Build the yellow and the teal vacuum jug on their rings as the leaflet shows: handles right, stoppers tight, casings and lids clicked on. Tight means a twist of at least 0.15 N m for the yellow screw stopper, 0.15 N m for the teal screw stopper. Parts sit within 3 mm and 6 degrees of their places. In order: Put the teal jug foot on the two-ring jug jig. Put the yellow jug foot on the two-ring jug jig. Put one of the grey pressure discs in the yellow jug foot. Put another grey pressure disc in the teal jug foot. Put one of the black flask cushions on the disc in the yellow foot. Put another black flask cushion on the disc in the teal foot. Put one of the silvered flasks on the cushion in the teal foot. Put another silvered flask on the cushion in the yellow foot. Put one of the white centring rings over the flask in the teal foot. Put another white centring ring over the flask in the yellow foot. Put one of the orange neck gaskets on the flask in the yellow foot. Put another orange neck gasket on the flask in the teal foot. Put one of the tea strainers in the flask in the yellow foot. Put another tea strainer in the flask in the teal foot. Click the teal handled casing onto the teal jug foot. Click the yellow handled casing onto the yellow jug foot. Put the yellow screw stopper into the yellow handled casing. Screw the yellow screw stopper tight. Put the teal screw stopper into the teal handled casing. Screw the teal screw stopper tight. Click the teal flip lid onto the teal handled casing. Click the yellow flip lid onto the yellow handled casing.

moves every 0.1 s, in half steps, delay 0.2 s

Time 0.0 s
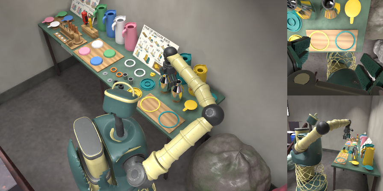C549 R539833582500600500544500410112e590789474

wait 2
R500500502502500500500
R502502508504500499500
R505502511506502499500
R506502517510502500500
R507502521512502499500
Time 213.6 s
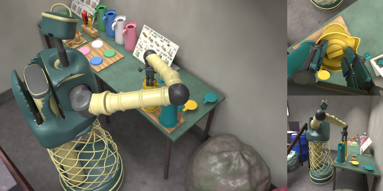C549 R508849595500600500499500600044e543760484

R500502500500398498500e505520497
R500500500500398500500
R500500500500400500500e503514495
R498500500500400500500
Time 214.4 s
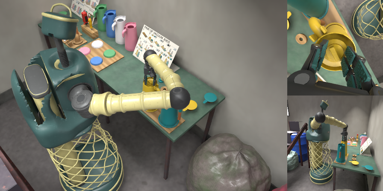C549 R508849595500600500400500505044e544766483

hold
hold
R500500502500500500460
R500500500500500500460
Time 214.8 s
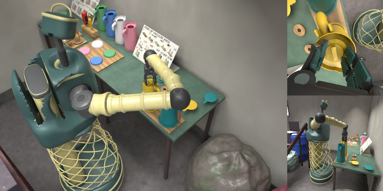C549 R508849595500600500401500487044e545767483

R500500500500500500460
hold
hold
R498504502
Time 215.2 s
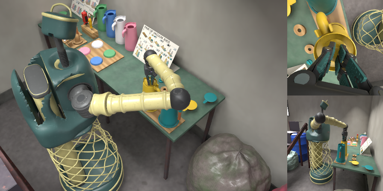C549 R508849595500600500401500487011e544767483

R498510502500504500500
R498510502500524500500
R498510502500552500500e500500502
R498510502500578500500e500500502
R498510500500592500500e499498504
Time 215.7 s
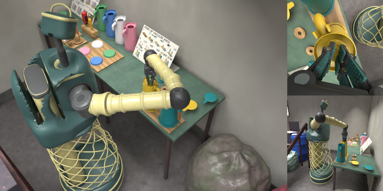C549 R508849595500600500400500500011e544767484

R500510500500600500500e498494502
R500510502500602500500e498492502
R500510502500604500500e498490502
R500510502500604500500e498490502
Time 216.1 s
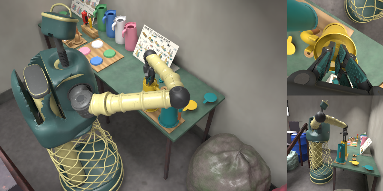C549 R508849595500600500424500565011e544765484

R502510500500604500500e498490502
R502510500500604500500e498490502
R502510500500604500500e498490500
R502510500500604500500e498490500
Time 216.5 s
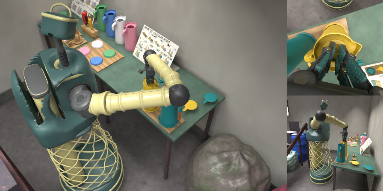C549 R508849595500600500492500600011e543762485

R502510500500602500500e498488500
R502510500500604500500e497488505
R502510498500602502500e496490501
R502510498500604502500e496488501
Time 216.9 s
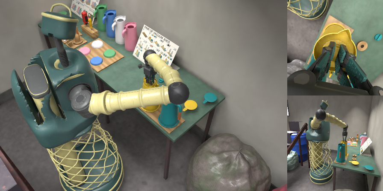C549 R508849595500600500565500576011e543759485

R502510498500604500500e497488505
R502510498500602500500e497490505
R500510498502604500500e496488501
R500510498502604500500e496486501
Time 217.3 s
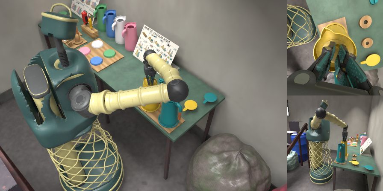C549 R508850595500600500600500508011e541755486

R500510498502604502500e495486503
R500510500502604502500e495484503
R500510500502604500500e495484505
R500510498502602500500e495484503
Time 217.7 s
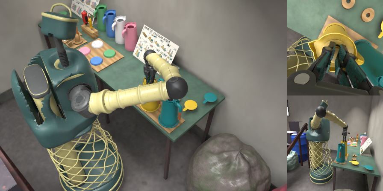C549 R508850595500600500577500436011e540751487

R498510498502602500500e493484506
R498510500500604500500e494482510
R498510500500604500500e492478512
R498510500502604500500e492480510
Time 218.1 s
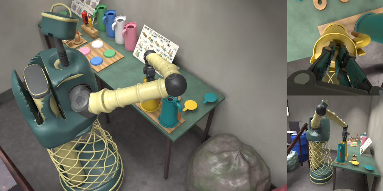C549 R508850595500600500509500400011e539747488

R498510500502604500500e492480508
R498510500502592502500e492480508
R500510500500578502500e494484510
R498506502500552500500e495490507
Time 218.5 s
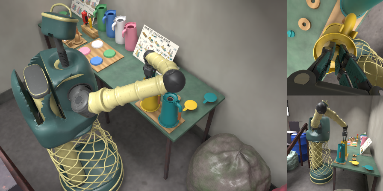C549 R508850595500600500437500422011e537742490

R498502502500522500500
R500500500
R500500500
hold
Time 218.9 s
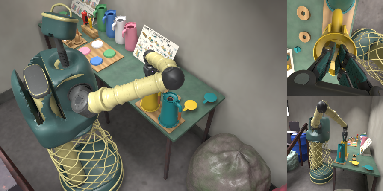C549 R508850595500600499417500445011e535738492

hold
R500500500502500500533
hold
hold
hold
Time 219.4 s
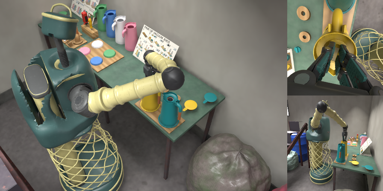C549 R508850595501600500417500445019e535738491

R498500500500494500500
R498500500498470500500
R500500500498440500500e509518494
R500500500500416500500
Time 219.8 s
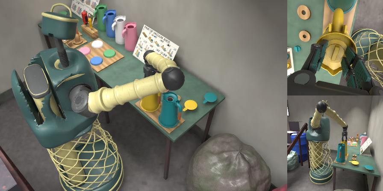C549 R508850595500600500420500441044e535739491

R500500500500402500500e512528489
R498500502500398500500e513530493
R498500502500398500500e511528494
R500500502500396498500e509524494
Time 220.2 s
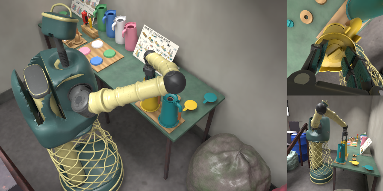C549 R508850595500600500473500404044e537743489

R498500500500396498500e509524494
R498500500500398500500
R498500500500398500500e507522494
R500500500500398498500
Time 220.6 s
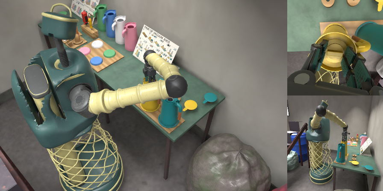C549 R508850595500600500550500413044e539749488

R500502500500400498500e507520496
R498500500500400500500e508524492
R500500500500400500500e507522492
R500500500500402498500
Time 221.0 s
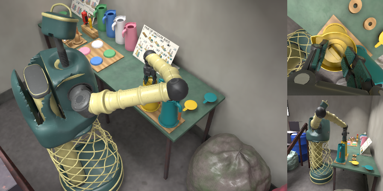C549 R508850595500600500596500473044e541753486

R498500500500412498500e504514499
R498500502500424500500
R500500500500452500500
R500500500500482500500
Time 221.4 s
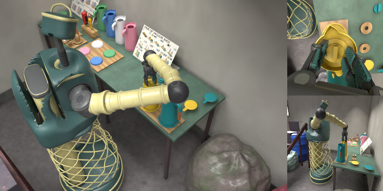C549 R508850595500600500591500542044e542757485

hold
hold
R500500500500500500460
R500500500500500500460e502506500
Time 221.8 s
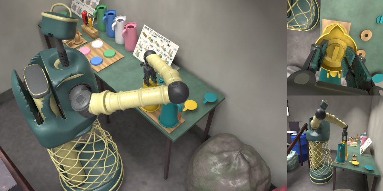C549 R508850595500600500583500555044e542757485

R498498500500500500460e502508500
hold
hold
R498506502
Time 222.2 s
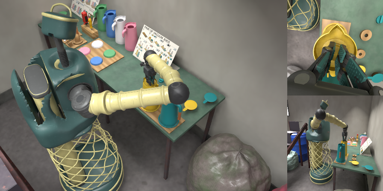C549 R508850595500600500583500555011e542758485

R498512502
R498516502500512500500
R498516502500530500500
R498516502500548500500e501502506
R498516502500560500500e501502506
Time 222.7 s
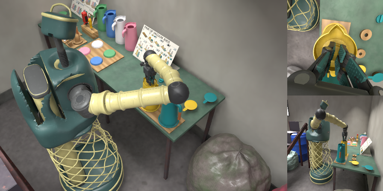C549 R508850595500600500585500552011e542758486

R498516502500558502500e501502504
R498516502500550502500e501500504
R498516500500532502500e500502502
R498516500500514502500e502506500
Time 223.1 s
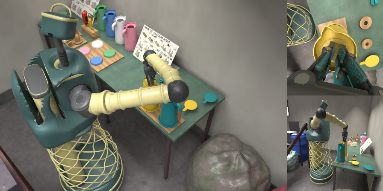C549 R508850595501600500599500516011e542756486

R500510502e502506500
R500504502e500502500
R498502502e500502500
hold
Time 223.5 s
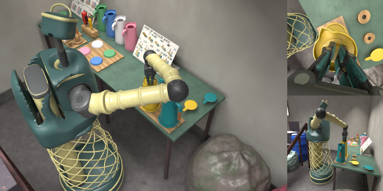C549 R508850595500600500600500503011e542755486

hold
R500502500500502500533
hold
hold
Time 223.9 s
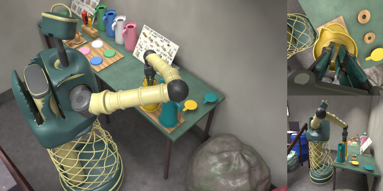C549 R508850595500600500600500502011e542755487

R500500500
hold
R500480500
R500452500
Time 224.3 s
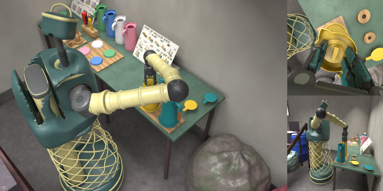C549 R508850595500600500600500501044e542755486

R503430514500492500500e490472494
R507418533500480500500e492474512
R519450559500474500500e499488543
R530498583500474500500e508508574
